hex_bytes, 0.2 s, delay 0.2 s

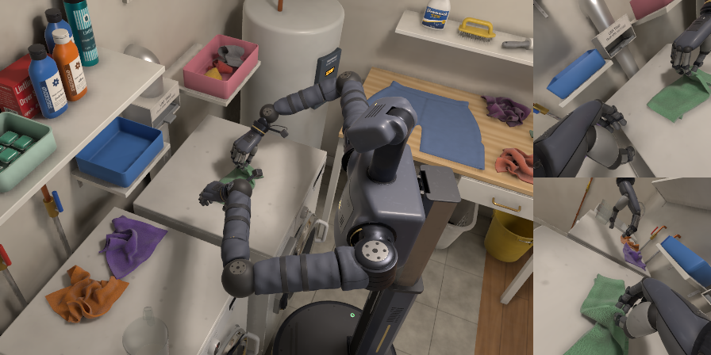R -12 1296 1342, -14 98 -14, -68 -20 -71, 5, tips 16 39 123, 21 58 124, 4 60 125, -13 56 122, -28 58 109. L -90 1230 1088, -1 99 14, 75 11 -65, 39, tips 15 -20 124, 21 -74 126, 4 -74 125, -13 -74 122, -28 -76 110. Base. Camera 2224, 4 71 70, 100 -6 0

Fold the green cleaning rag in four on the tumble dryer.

7EA73F7D17E97C68ECFBF8008008008008008008008008008008008007FF7F480085E7E28507F17EE7D1980800800800800800800800800800800800800800800800800800800
